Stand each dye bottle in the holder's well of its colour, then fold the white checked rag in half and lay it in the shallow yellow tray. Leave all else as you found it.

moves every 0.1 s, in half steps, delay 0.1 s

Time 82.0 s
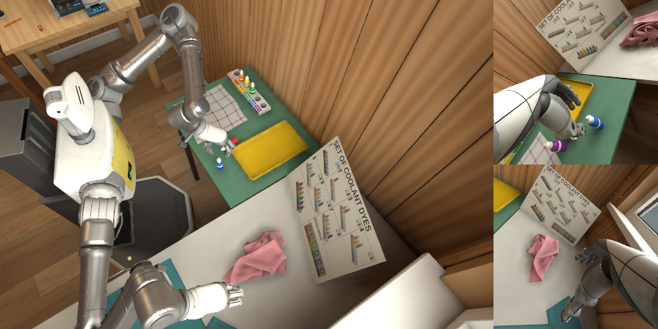C561 R480729274500600500598500522104t509490633i525612635m507613635r489613631e398738240 L474760402499600501400499504038t514476634i526422636m507422635r489456571e443681486

L496506498
hold
hold
L499510502
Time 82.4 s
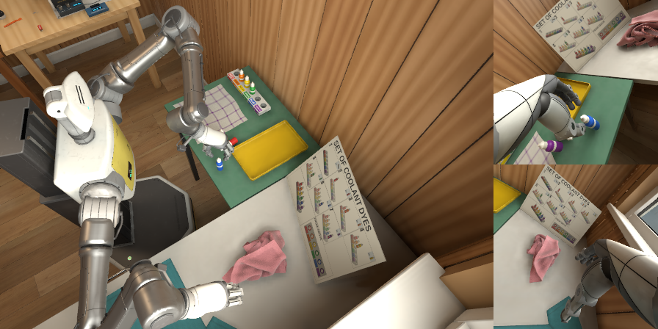C561 R480729274500600500598500522104t509490633i525612635m507613635r489613631e398738240 L474761402500600500400500504038t514476634i526422636m507422635r489456571e443681486

L499526502
L499546502
L499556502t500498500i500503500m500502500
L499548502t501495500i500506500m500505500
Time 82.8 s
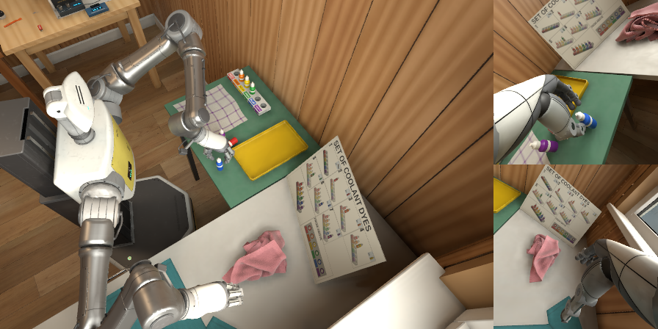C561 R480729274500600500598500522104t509490633i525612635m507613635r489613631e398738240 L474770402500600500400500504037t514476634i526423636m507423635r489456571e447686484

L497534501t501495500i500506500m500505500
L497518501t501495500i500506500m500505500
L497508501t501496500i500506500m500505500
Lt501496500i500506500m500505500
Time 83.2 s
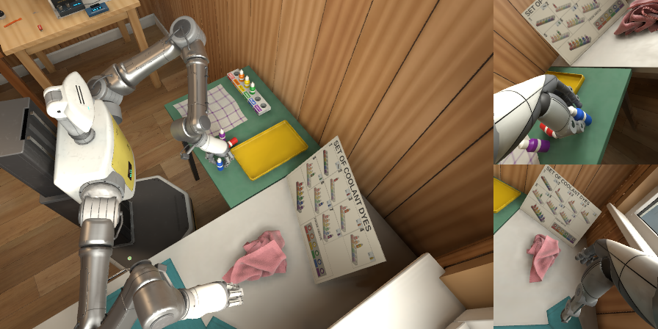C561 R480729274500600500598500522104t509490633i525612635m507613635r489613631e398738240 L474775402500600500400500504024t515470634i526431636m507429636r489456571e449689483

L497502501t501496500i500507500m500506500
Lt500501500i499501500m500506500
Lt500497499i499503499m500501499
Lt501491498i499505498m500502498r500500498
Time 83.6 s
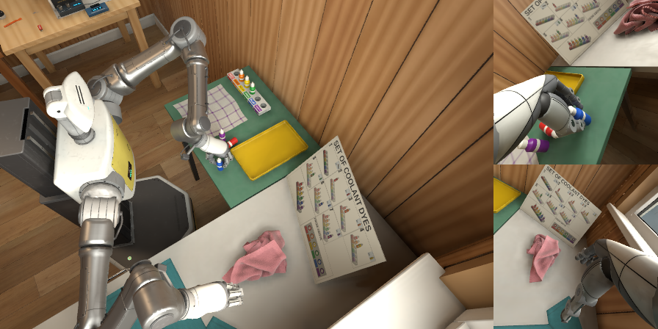C561 R480729274500600500598500522104t509490633i525612635m507613635r489613631e398738240 L474775402500600500400500504021t515470635i526434636m507434636r489456571e449690483

Lt501487497i499506498m500502498r500500497
L499496502t501490498i499505499r500500497
L499482502t501491498r500500497
L498464504t501491498i499506498r500500497
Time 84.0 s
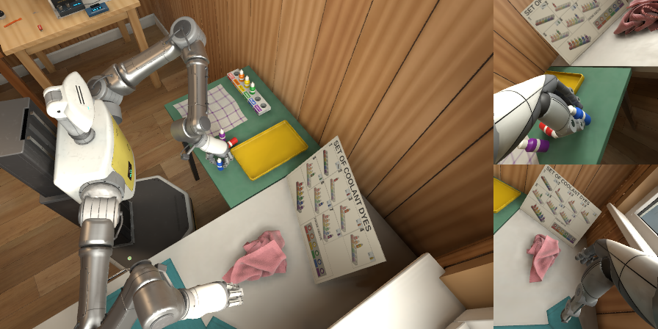C561 R480729274500600500598500522104t509490633i525612635m507613635r489613631e398738240 L474773402500600500400500504019t515468634i526433636m507433635r489456567e448689483

L497434505500498500500t501491498r500500497
L502410510500496500500t501491498m499504499r500499497
L511406529500496500500t501490497r500499497
L522418552500496500500t501490497r500499497
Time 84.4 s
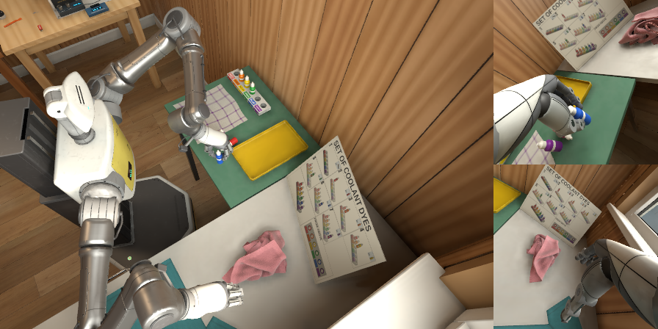C561 R480729274500600500598500522104t509490633i525612635m507613635r489613631e398738240 L476755406500600500400500502019t515468634i526434636m506433635r489455563e442681489

L533448577500494500500t501488497i499507498m500504498r500499497
L539478591500494500500t501488497e458506571
L543494597500494500500t501489497r500499499
L545498598500494500500t500489497i498507498
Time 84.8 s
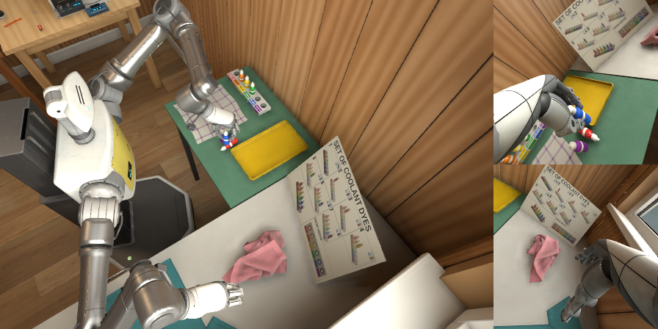C561 R480729274500600500598500522104t509490633i525612635m507613635r489613631e398738240 L484751423500600500400500498019t516468634i527434636m507433635r489454561e432681504

L542500599501494498500t500489497
L542500599501494498500t500489497
L542498599500494500500t500489497
L542498599500494500500t500489497
